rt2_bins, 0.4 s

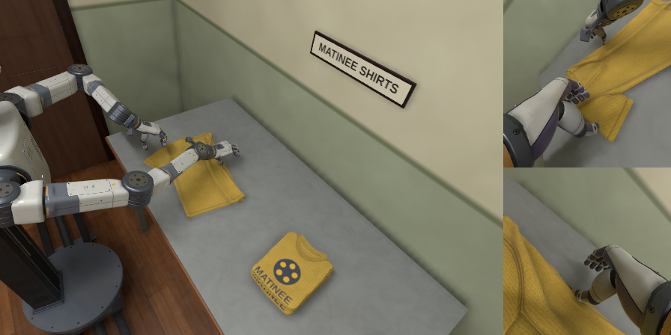R 821 14 36, 39 11 -91, 88 24 41, 57, tips 15 11 125, 21 83 126, 4 83 125, -13 83 122, -28 85 109. L 525 143 89, 2 0 -100, -100 0 -2, 57, tips 15 -10 124, 21 -83 126, 4 -83 125, -13 -83 122, -28 -86 109. Base. Camera 391 -936 1026, 36 60 -71, 89 -44 8

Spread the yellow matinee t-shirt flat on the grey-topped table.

0 136 128 129 130 121 128 102 128 128 128 128 128 128 128 128 128 128 128 128 128 128 128 123 124 124 128 131 128 102 128 128 128 128 128 128 128 128 128 128 128 128 128 128 128 128 128 128
